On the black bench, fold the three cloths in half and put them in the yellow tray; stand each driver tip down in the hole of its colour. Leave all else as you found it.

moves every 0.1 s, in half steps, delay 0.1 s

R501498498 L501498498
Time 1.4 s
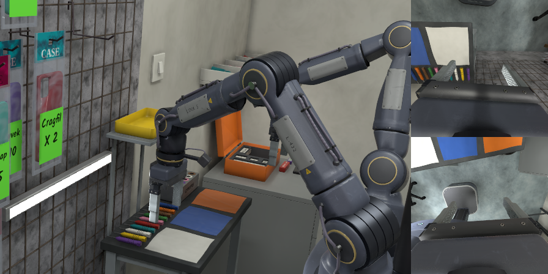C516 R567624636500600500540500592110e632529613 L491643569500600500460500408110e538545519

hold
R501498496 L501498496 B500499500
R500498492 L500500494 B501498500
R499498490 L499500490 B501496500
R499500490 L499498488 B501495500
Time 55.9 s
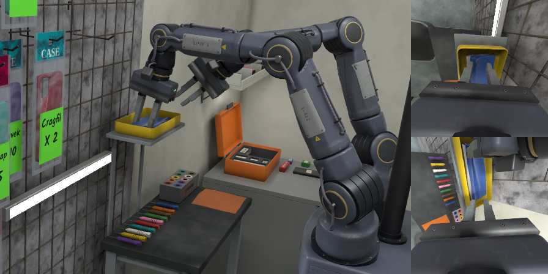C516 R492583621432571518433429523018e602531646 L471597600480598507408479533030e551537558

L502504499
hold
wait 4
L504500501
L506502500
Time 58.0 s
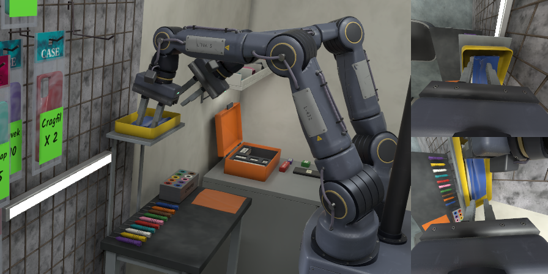C516 R492583621432571518433429523018e602531646 L473598600480598507408479532030e553536557

L492494502
L490498503
L493502504
L497504503
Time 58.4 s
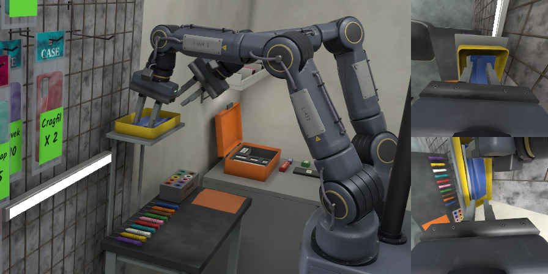C516 R492583621432571518433429523018e602531646 L471598600480598507408479532030e551537558

L500506500
L502508499
L502508499
hold
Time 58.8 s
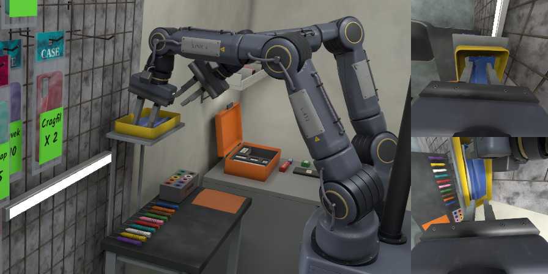C516 R492583621432571518433429523018e602531646 L470599600480598507408479533030e551538558

L504502499
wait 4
L502500499
hold
hold
L504500499
L508500498
L510500497
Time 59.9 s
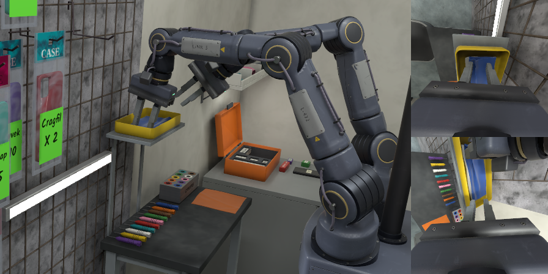C516 R492583621432571518433429523018e602531646 L470600600480598507408479533030e551538558

L512500497
L512500497
L510500497
L508500498
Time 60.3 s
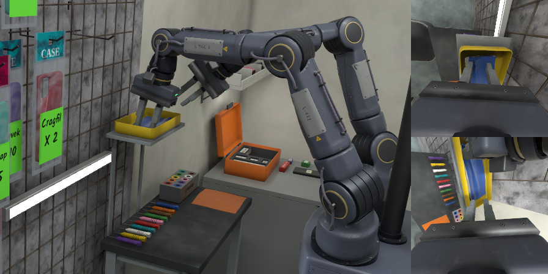C516 R492583621432571518433429523018e602531646 L472600600480598507408479533030e552537557

hold
L504500499
hold
hold
L502500499499500496500
